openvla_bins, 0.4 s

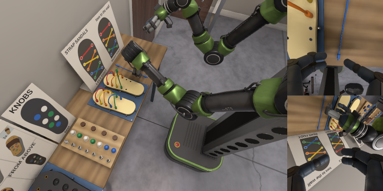R 2 -339 781, -75 62 23, 16 51 -85, 27, tips 0 -22 129, 12 22 130, -12 21 130. L -17 -141 887, 3 48 88, 39 -81 43, 37, tips 0 28 129, 12 -26 131, -12 -26 131. Base. Camera 1586, 3 -49 -87

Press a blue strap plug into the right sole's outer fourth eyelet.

132 120 125 145 124 122 54 128 128 128 128 128 128 128 128 128 131 131 142 122 127 131 75 128 128 128 128 128 128 128 128 128 128 128 128
